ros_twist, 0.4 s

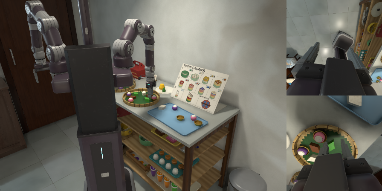R 284 -398 76, 0 0 -100, -89 46 0, 42. L 314 365 269, 0 0 -100, 27 -96 0, 94. Base. Camera -1199 -86 790, 89 -15 -43, -18 -98 -3

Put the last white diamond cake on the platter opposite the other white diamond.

right_twist: {linear: {x: -0.206, y: -0.117, z: -0.002}, angular: {x: 0.01, y: 0.00, z: 0.12}}
right_gripper: {position: 0.042}
left_twist: {linear: {x: -0.002, y: 0.000, z: 0.001}, angular: {x: 0.00, y: 0.00, z: 0.00}}
left_gripper: {position: 0.094}
cmd_vel: {linear: {x: 0.000, y: 0.000}, angular: {z: 0.000}}
